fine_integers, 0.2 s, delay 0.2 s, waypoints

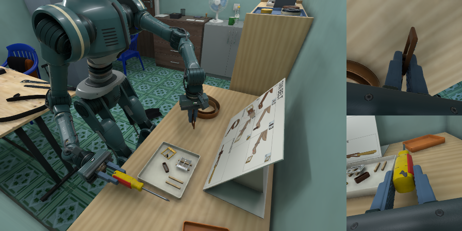R 359 -431 53, 100 -5 -1, -5 -100 1, 28. L 502 -78 70, 0 2 -100, -86 -51 -1, 8. Base. Camera 650 -655 568, -30 72 -63, 92 38 -1
35928,-43058,5254,22048,-469,21757,2760,50200,-7822,7034,-27177,15376,118,831,0,0,0

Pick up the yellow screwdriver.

33563,-35506,9884,22707,2111,22653,142,48930,-4441,11100,-28724,12307,267,0,12,43,6
